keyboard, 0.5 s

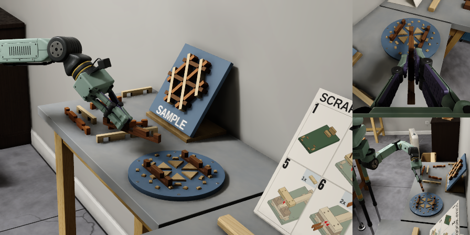R -112 502 1216, 67 57 -47, -57 0 -82, 11. Base. Camera 609, 2 38 93, 100 -4 0

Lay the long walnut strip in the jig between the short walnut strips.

> d98 f11 s57 e16 x11
